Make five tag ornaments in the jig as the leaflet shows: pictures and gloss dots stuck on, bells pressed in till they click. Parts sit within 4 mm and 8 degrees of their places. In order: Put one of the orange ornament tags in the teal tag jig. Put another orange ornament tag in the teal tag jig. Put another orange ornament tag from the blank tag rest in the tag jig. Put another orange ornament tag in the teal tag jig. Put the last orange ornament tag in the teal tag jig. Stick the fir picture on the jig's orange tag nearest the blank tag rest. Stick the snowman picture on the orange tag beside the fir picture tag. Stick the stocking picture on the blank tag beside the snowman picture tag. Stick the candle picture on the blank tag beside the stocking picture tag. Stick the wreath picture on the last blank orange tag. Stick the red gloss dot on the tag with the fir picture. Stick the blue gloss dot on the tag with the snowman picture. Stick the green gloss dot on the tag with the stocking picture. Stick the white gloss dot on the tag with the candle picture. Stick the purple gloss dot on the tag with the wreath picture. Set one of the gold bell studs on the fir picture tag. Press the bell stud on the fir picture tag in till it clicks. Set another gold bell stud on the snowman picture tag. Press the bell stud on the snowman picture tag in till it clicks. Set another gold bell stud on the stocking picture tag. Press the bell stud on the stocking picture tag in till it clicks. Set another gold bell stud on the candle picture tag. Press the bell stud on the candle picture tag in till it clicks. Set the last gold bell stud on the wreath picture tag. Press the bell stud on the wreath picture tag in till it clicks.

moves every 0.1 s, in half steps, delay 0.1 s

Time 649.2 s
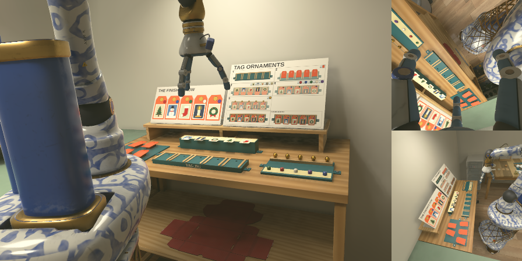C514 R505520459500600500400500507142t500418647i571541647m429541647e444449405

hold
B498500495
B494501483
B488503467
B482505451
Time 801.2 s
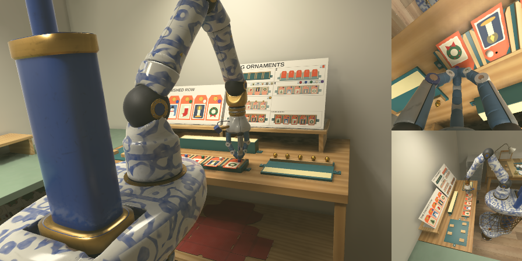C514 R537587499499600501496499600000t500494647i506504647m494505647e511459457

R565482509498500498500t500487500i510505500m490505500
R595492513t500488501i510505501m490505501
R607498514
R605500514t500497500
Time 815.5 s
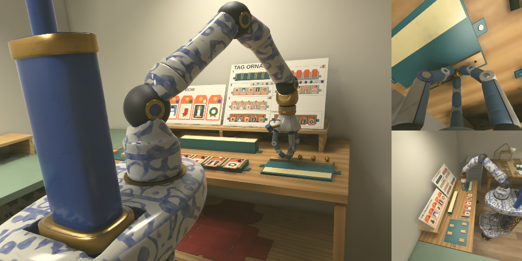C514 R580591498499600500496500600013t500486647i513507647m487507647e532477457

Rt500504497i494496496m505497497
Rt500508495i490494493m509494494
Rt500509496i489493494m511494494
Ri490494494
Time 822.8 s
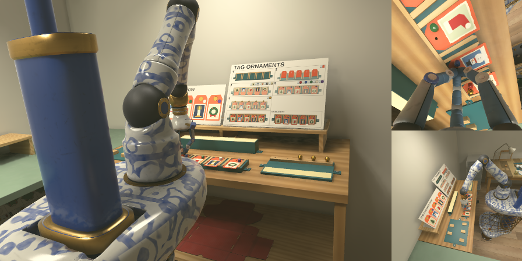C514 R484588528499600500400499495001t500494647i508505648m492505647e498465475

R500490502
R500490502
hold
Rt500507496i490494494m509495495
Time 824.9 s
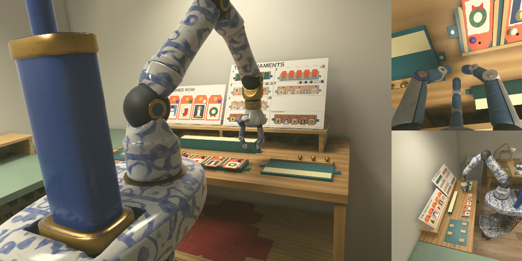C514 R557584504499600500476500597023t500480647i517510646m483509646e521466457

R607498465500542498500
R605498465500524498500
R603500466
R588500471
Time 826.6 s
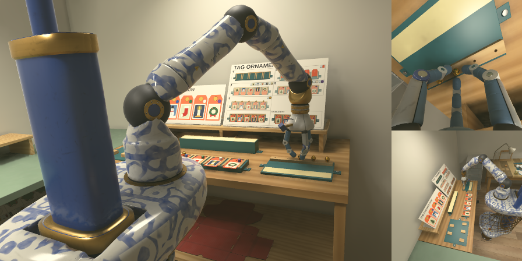C514 R589590493499600500496500600023t500480647i517510646m483509646e536480454

hold
hold
Rt500505500i496498500m504498500
hold
Rt500505500i496498500m504498500
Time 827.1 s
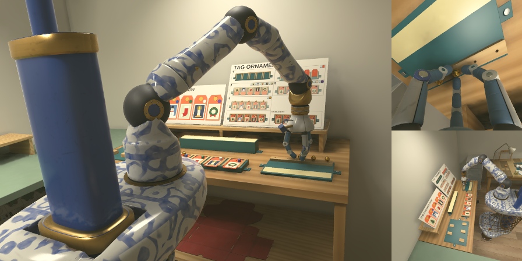C514 R589591493499600500496500600018t500484647i515509647m486508647e536480454

Rt500505500i496497500m504498500
Rt500505500i496497500m504497500
Rt500500499i498499500m501500500
Rt500504497i496498497m505497497
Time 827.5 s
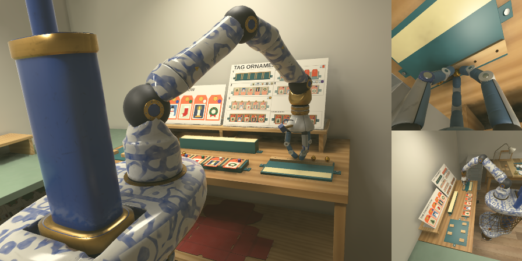C514 R589590493499600500496500600013t500486648i512507647m487507648e536480454

Rt500508496i492495495m509495495
Rt500510495i489494493m512493493
Rt500509496
hold
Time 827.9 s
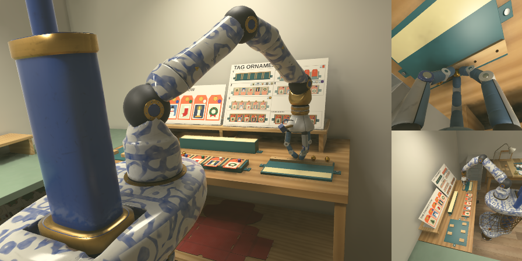C514 R589591493499600500496500600010t500488646i511507646m488507646e536480454

hold
R500484500i490494495
R496466501500498500500
R477460507500488500500e485470485
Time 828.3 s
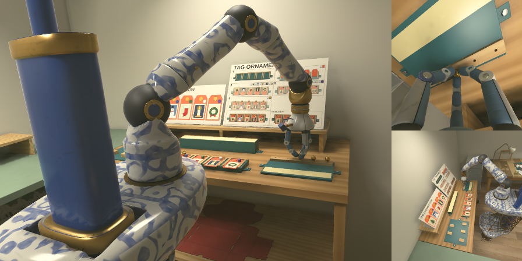C514 R589587493499600500495500600010t500488646i511507646m488507646e535478454

R452462514500476500500e477462487
R427478522500462500500e466460495
R408492528500452502500
R400500530500448502500
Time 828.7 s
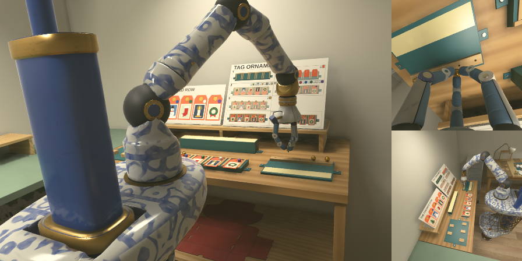C514 R574582498500600500470500595010t500488646i511507646m488507646e529470452

R398500530500448500500
R396500530500448500500
R398502530500450502500
R398502530498448502500
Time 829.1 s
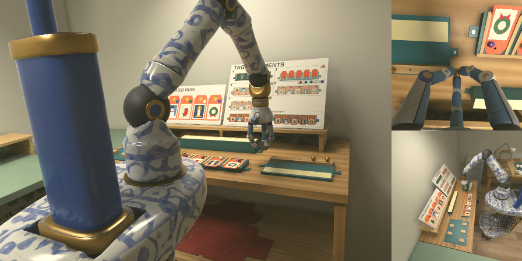C514 R552583504500600500436500577010t500488646i511507646m488507646e521464454

R398500530498448500500
R396500530500448500500
R398500530500450502500
R398502530500448502500
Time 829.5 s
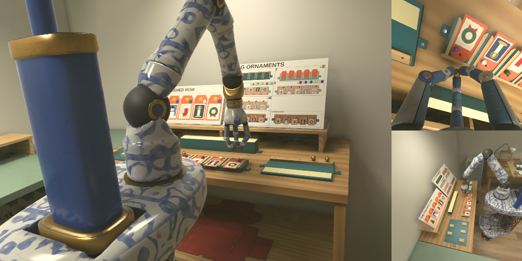C514 R530583511500600500412500547010t500488646i511507646m488507646e514461457

R398502530500448500500
R398500530500448500500
R402500529500450502500
R419502523498458502500
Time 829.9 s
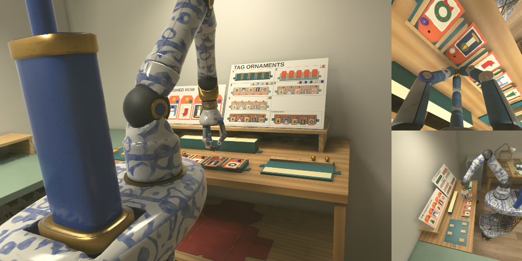C514 R508583517500600500400500510010t500488646i511507646m488507646e507460462

R440502517500470500500
R467500509500484500500
hold
R500500502500500502500
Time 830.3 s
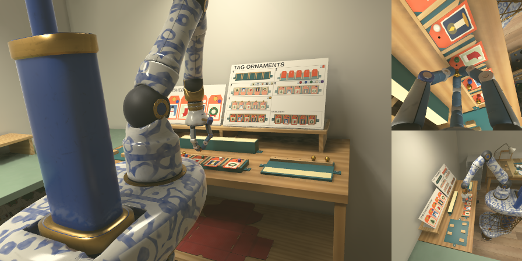C514 R500583520501600500400501495010t500488646i511507646m488507646e505461465

hold
R500502500
R502518500
R502534500500500502500
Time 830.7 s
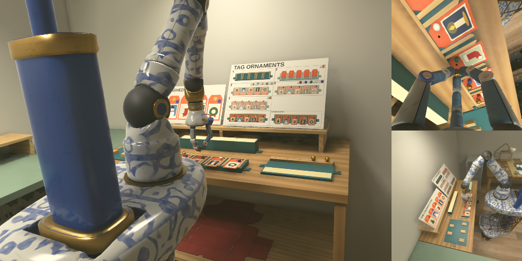C514 R500585520500600500400500496010t500488646i511507646m488507646e506462465

R500534500
R502522500
R500510500
R500502500
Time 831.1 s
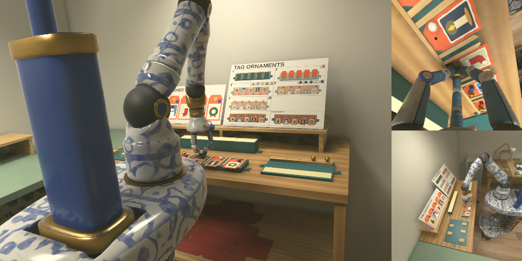C514 R500590520499600500400499496010t500488646i512507646m489507646e507464468

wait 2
Rt500504498i495497497m506497497
Rt500499500i499500500m501500500
Ri501500500m499500500
Rt500499500i501501500m499501500
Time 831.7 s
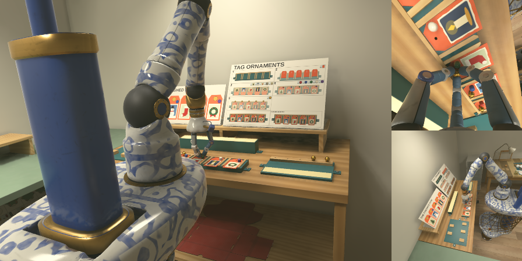C514 R500590520499600500400499496012t500486646i512507646m488507647e507464468

Rt500498500i502501500m498501500
Rt500497500i502501500m498501500
Ri502501500
hold
R500498500t500499500
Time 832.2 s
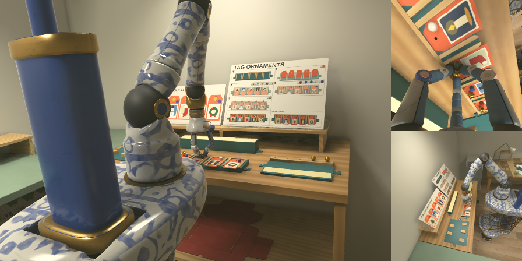C514 R500590520499600500400499496019t500483647i515509646m485509647e507465468

R500496500
R500492500
R500488500
R500488500
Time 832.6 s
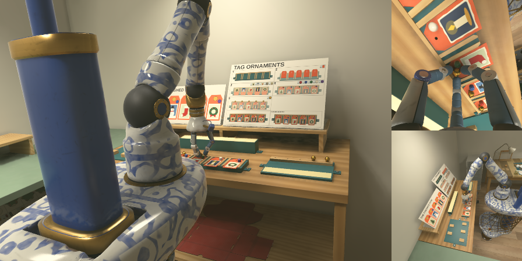C514 R500589520499600500400499496019t500482647i515509647m485509647e507464467

hold
hold
hold
R500496500t500505500i496498500m505497500
R500490500
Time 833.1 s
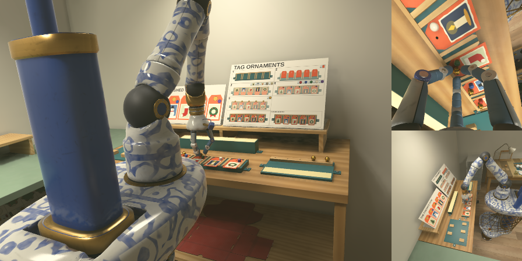C514 R500588520499600500400499496018t500483647i515508647m486508647e507463467

R500490500t500505500i496498500m505497500
Rt500505500i496497500m505497500
Rt500505500i496497500m505497500
Rt500505500i495497500m505497500
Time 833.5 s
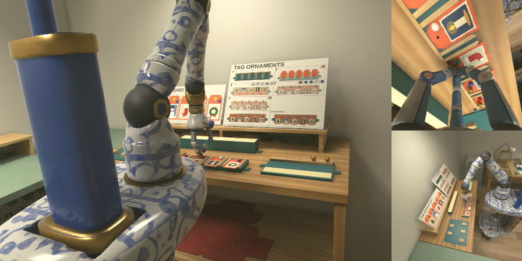C514 R500586520499600500400499496004t500490647i510505647m492505647e506463466

R500504500t500505500i495498500m504497499
R500510500t500505500i495497500
R500516500t500505498i494497497m507496496
R500520498t500506496i492495494m510494494
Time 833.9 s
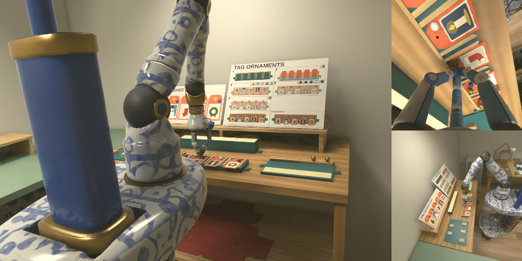C514 R500587520499600500400499496000t500493648i507504648m494504648e507463467

R502528500
R502534500
Ri491495496
hold
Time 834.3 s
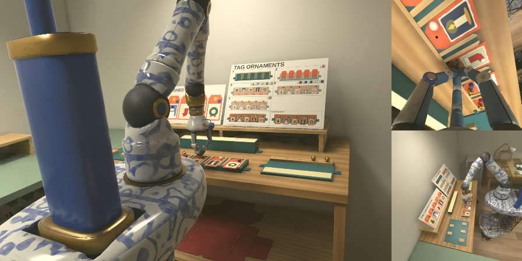C514 R500588520499600501400499496000t500493646i509505646m494505647e507464468

R502520500
R502508500
R502498502
R502490500
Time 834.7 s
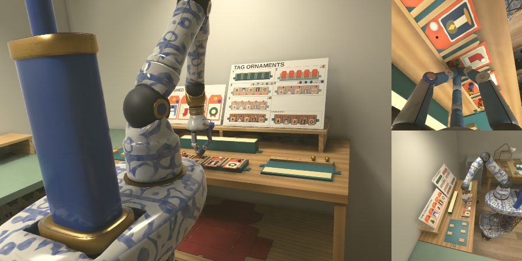C514 R500588520499600500400499496000t500493646i508504647m494504647e507463467

R502490500
hold
Ri492496495
Rt500507497i491495495m510493494
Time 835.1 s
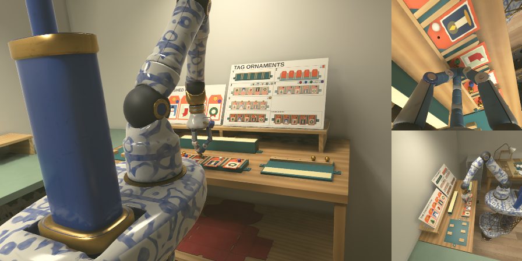C514 R501586520499600500400499496000t500493646i507504647m495504647e507463466

R504500499500502500500
R523500493500514500500t500502498i495498496m505496496
R550498483500528500500t500494499i503502498m496502498
R576498474500542500500t500488500i509506500m490504499
R594498470500554500500t500489501i509506501m489506500
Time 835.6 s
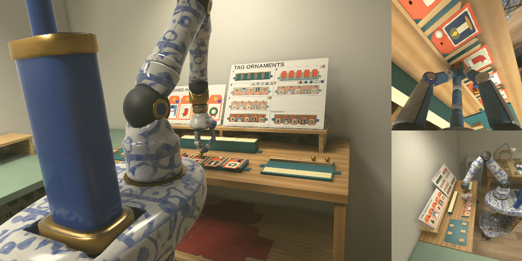C514 R508586518499600500400499510003t500490646i508504645m493505646e509462463

R599496467500558498500
R601496466500558498500
R600496469500558500500
R602498468498558500500
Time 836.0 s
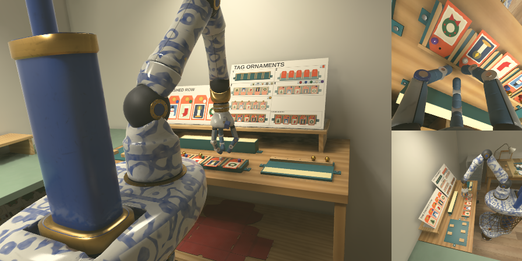C514 R529585511499600500413499550023t500481647i516510647m483510646e515462458

R600498469500556498500
R599496467500558498500
R599496467500558498500
R602498468500558498500
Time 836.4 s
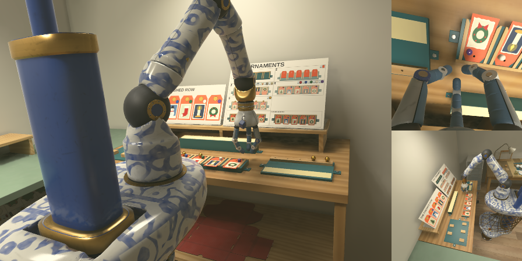C514 R550585504499600500442499582023t500481647i517510647m483510646e521465455

R602498468500556498500
R600498469500556498500
R600496469500550498500
R600496469500542498500
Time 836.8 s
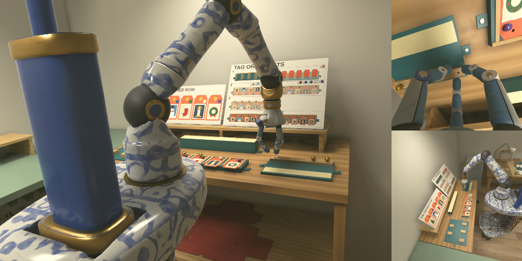C514 R572584497499600500481500598023t500481647i517510647m483510646e528471453

R599498467500524498500
R596500469
R582502474
R561502481
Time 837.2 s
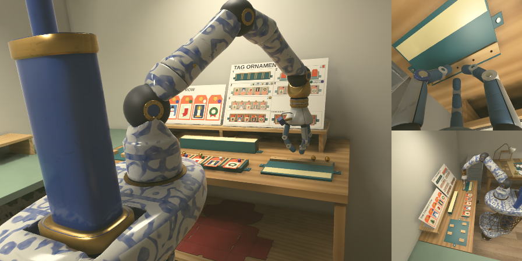C514 R593584490500600500495500600023t500481647i517510647m483510646e537480451

R530500489
R509498496
hold
hold
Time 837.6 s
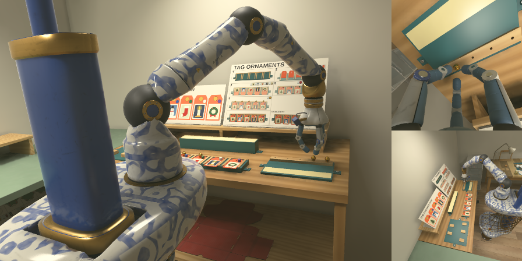C514 R599584488500600500495500600023t500481647i517510647m483510646e539482450

hold
R500500500
R500508500
R502524500500502502500
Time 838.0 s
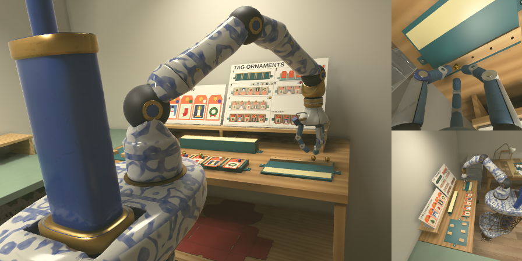C514 R599585488500600500495500600023t500481647i517510647m483510646e539482450

R502532500
R500530500502500502500
R498518500
R500508500
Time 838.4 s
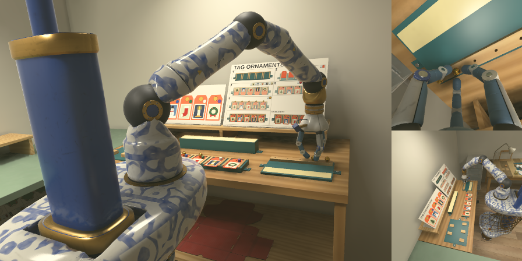C514 R599591488499600501496499600023t500481647i517510647m483510646e541485451

hold
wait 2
Rt500506500i495497500m504498500
hold
Rt500506500i495497500m504497500
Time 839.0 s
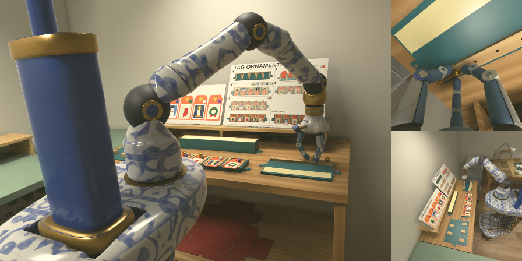C514 R599591488499600501496499600019t500484647i515509647m484509647e541485451

Rt500506500i495497500m504497500
Rt500501499i499499499m504497500
Rt500503498i495497497m504498498
Rt500507496i491495494m508496495
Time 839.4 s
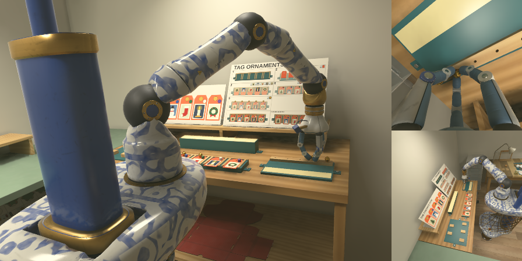C514 R599591488499600501496499600013t500487647i512507648m487508648e541485451

Rt500509496i489494494m509495494
Rt500508496
Rm509495495
Rm510495495
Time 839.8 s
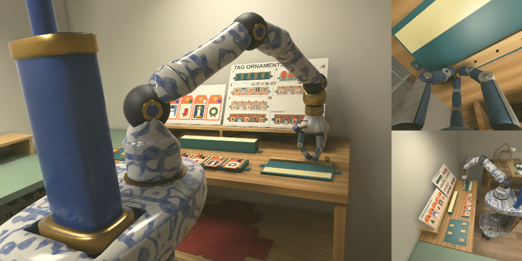C514 R599591488499600501496499600011t500488646i511507646m487507646e541485451

hold
hold
R500482500t500508496i489493494m511494494
R494464501500498500500
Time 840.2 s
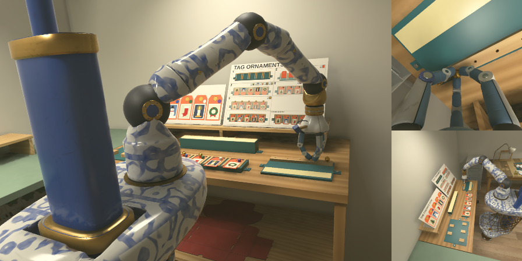C514 R599590488499600501496499600010t500488646i511507646m487507646e541485450

R473458508500486500500
R446464516498470500500
R419478521498456500500
R401494527500446500500
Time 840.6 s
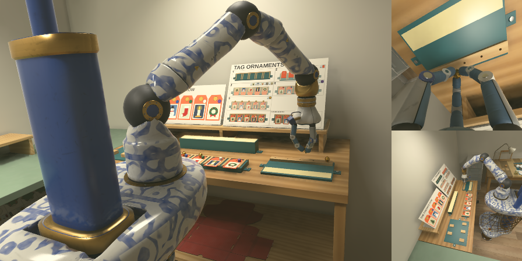C514 R589582491500600500476500597010t500488646i511507646m487507646e534475450

R394500529500442500500
R394500529500442502500
R392500529498440502500
R392502529498440502500
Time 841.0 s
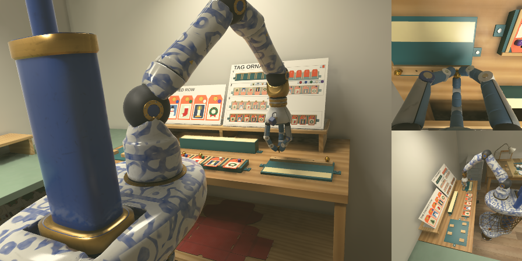C514 R566582498500600500437500578010t500488646i511507646m487507646e526467450

R394502531500442502500
R396502530500442502500
R394500529500442500500
R394500529500442500500
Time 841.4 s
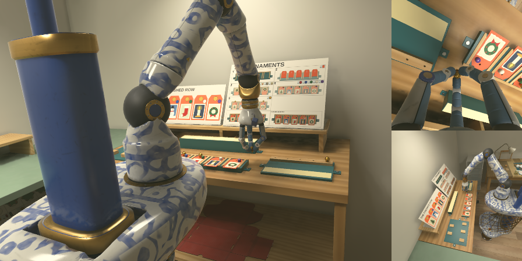C514 R543583504500600500410500543010t500488646i511507646m487507646e518462453

R394500529500442500500
R398502528500444502500
R413502525500452502500
R435500520500464502500
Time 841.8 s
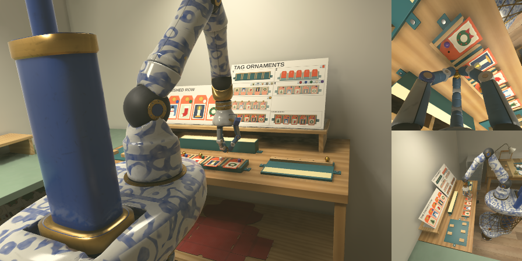C514 R521583510500600500400500504010t500488646i511507646m487507646e512460456

R463500510498480500500
hold
R500500500500500502500m512495493
hold
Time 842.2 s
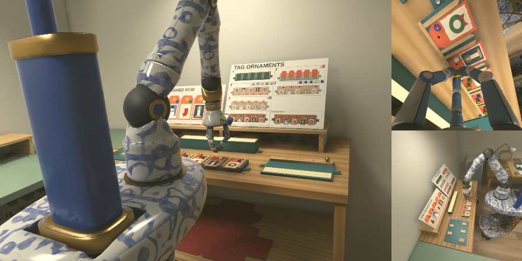C514 R517583511500600500400500495010t500488646i511507646m487507646e511460457

hold
R500518500
R502536498
R502534498
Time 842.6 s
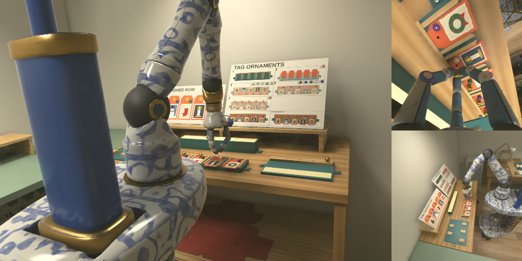C514 R517587511500600500400500496010t500488646i511506646m488508646e513462459

R500522500500500502500
R502510500
R502504500500500500500
hold
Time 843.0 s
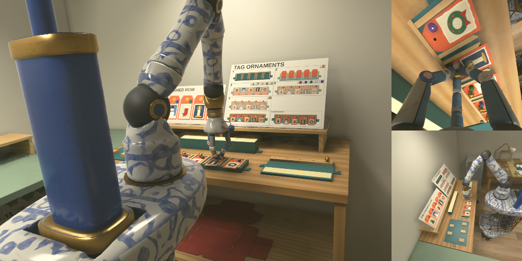C514 R517590511499600500400499495010t500488646i511506646m488508646e514463461

hold
Rt500507497i490495495m509495495
Rt500503499i496498498m504498498
Rt500499500i501500500m500501500
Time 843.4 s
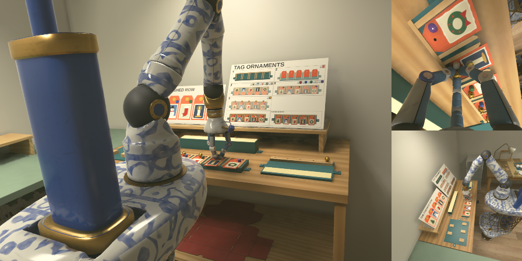C514 R517590511499600500400499495011t500488647i511507646m487507646e514463461

Rm499501500
Rt500498500i501501500m499501500
Rt500498500i501501500m498501500
Rt500498500i502501500m498501500
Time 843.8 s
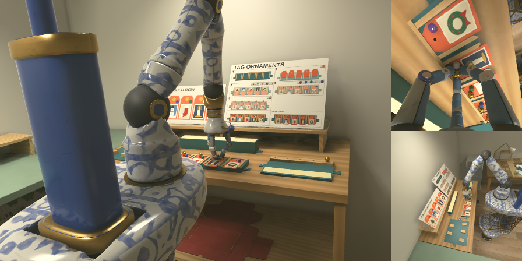C514 R517590511499600500400499495015t500486647i513507647m486509646e514463461

hold
Rt500498500i502501500
Rt500498500m501499501
Rt500498500m501499501
R500498500
R500496500
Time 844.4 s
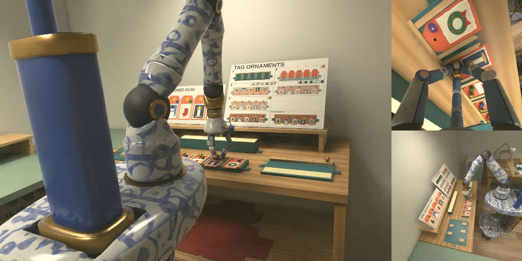C514 R517590511499600500400499495020t500482647i516509647m485509647e514463461

R500492500m499500500
R500486500
R500488500
hold
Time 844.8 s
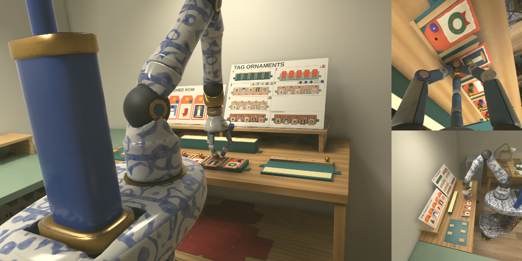C514 R517588511499600500400499496020t500482647i516509647m484509647e513462460

hold
R500496500t500502500i498499500m502499500
R500490500t500505500i495498500m505497500
R500490500t500505500
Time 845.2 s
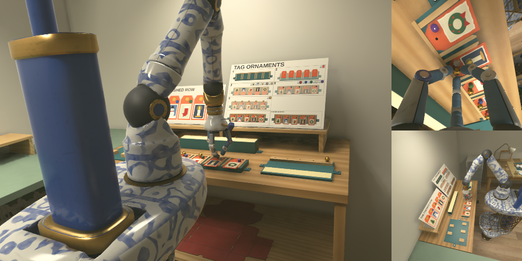C514 R517587511499600500400499495016t500484647i514508647m486508647e513462459

Rt500505500i495497500m505497500
Rt500505500i495497500m505497500
R500502500t500505500i495497500m505497500
R500506500t500505500i494497500m506497500
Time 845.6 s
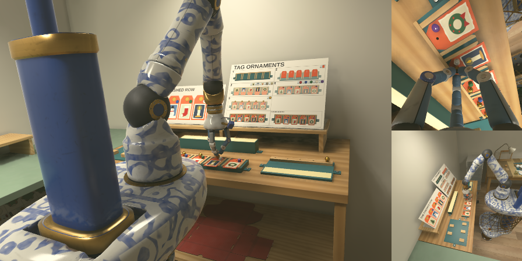C514 R517587511499600500400499495003t500491647i508505647m492505647e513462459

R500510500t500502500i498499499m502499499
R500514500t500506497i491495495m509495495
R500522498t500506496
R502528500i491495495
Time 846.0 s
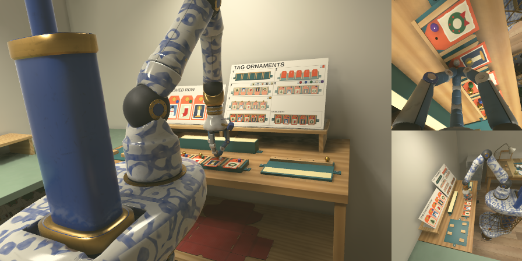C514 R517588511499600500400499495000t500493647i508504647m492504647e513462460

R502532500
R502532500
hold
R504520499
